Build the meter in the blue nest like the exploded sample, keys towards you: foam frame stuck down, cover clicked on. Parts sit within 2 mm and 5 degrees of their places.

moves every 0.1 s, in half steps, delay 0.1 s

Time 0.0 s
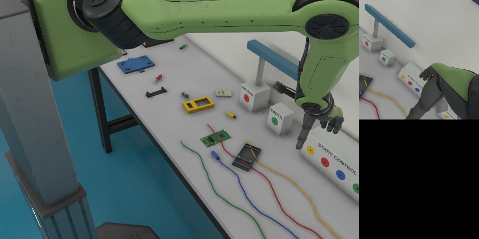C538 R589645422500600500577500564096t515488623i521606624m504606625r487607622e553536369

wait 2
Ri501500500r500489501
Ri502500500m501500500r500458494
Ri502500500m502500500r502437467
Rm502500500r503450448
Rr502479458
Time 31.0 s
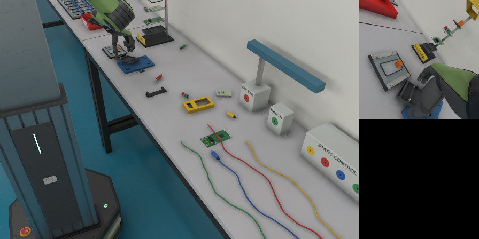C538 R435693617505598483560511579071t515504624i524590625m507590625r490540566e447616542

R500520500
R500508500
hold
hold
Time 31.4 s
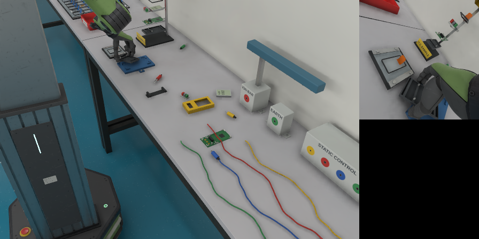C538 R435697617503598482560513579071t515504624i524590625m507590625r490540566e445617542

Rt500505500i500494500m500496500
Rt500506500m500495500
Rt500506500i500494500m500495500
Rt500505500i500494500m500495500
Rt500505500i500494500m500495500
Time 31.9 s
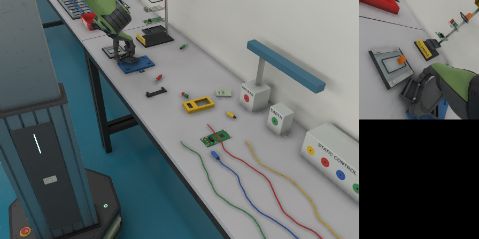C538 R435697617503598482560513579060t515509624i524583625m506585625r490540566e445617542

Rt500504500i500495500m500495500
Rt500499500i500501500m500495500
Rt500501500i500499500m500500501
Rt501510500i499495500m500498500r500500499
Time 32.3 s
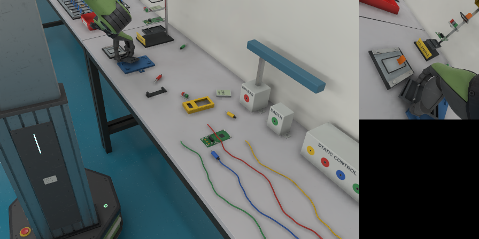C538 R435697617503598482560513579056t515509624i524581625m506581625r490540566e445617542

Rt501520498i499491499m500494498r500500497
Rt502524497i499489499m500490498
Rt501522497r500500497
Rt502523497i499487499m499489498r500500497
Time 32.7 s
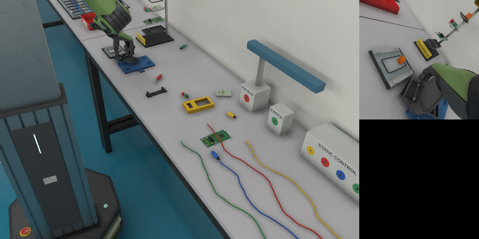C538 R435697617503598482560513579053t515512624i524580625m507581625r490540563e445617542

hold
Rt502523496r500500497
R500498500
R500486500502500499500r500501497
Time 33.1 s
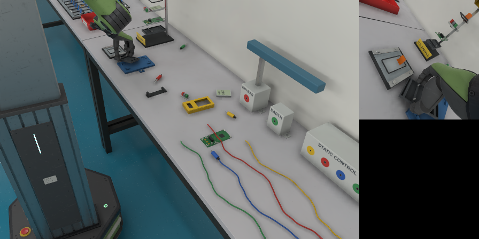C538 R435697617503598482560512579052t515512625i524580626m506580625r490540559e445617542

R500470500503500498500
R500456500504500495500
R500450497504498495500t501522496r500501499
R506458491508486497500
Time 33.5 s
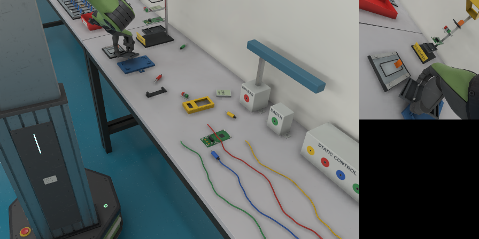C538 R435688617506599485559509580052t515512624i524580626m506580625r490541557e450613542

R510468483510474500500
R512476479510466503500r500501499
R511478482508466504500
R511484482505466504500
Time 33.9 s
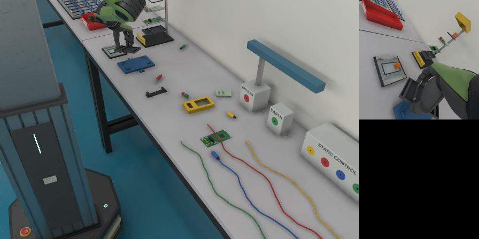C538 R438683614507599493540504591052t514512624i524580626m506580625r490543556e462601539

R511490484502466506500
R513496483500466507500
R515500484499466508500
R518502484497466510500
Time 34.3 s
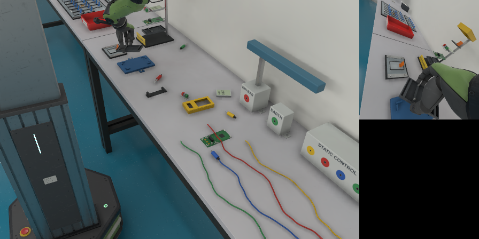C538 R440681610504600495516504599052t514512624i524580626m506580625r490543556e471587542

R519502486496466508500
R518500487494466509500
R518500487494466509500
R521500485493466510500
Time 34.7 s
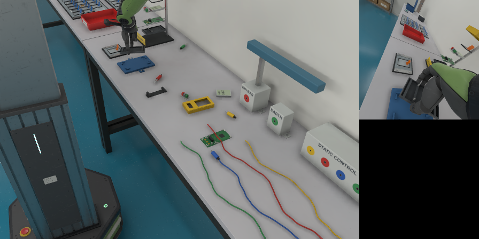C538 R444682608499600492490508599052t514512624i524580626m506580625r490543556e475576548

R521500482493468510500
R525500479493468510500
R527500475494466509500
R529498469494466509500
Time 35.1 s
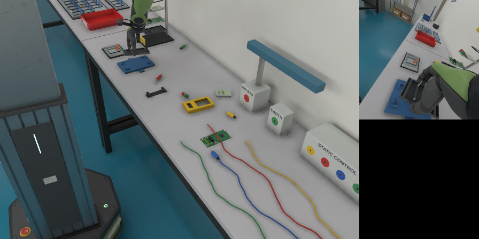C538 R449682603495599486466511593052t514512624i524580626m506580625r490543556e477569554

R529498466497470510500
R519498476498480507500
R507498490
hold
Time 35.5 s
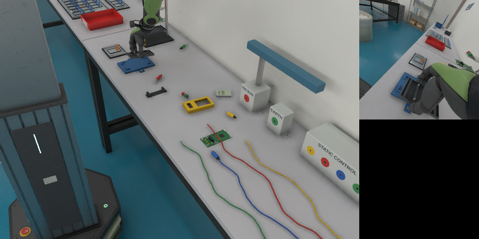C538 R453682598492598484451511587052t514512624i524580626m506580625r490543556e477567554

hold
hold
hold
B500500505
R500500500 B500500517
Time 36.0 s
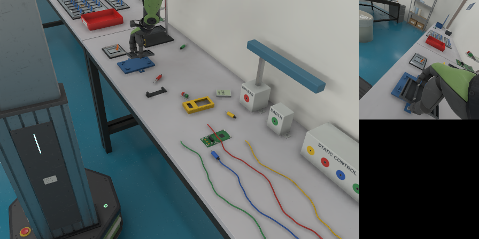C538 R453682598492598483451511587052t514512624i524580626m506580625r490543556e477567555

B500500530
R497500502 B500500532
B500500520
R500500500
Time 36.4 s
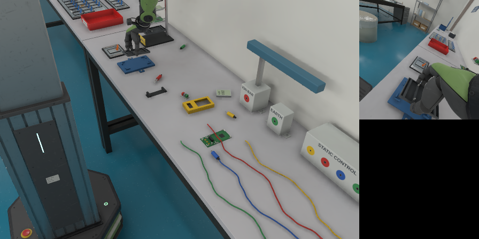C538 R446682605494598483445511583052t514512624i524580626m506580625r490543556e473567564

hold
hold
hold
hold
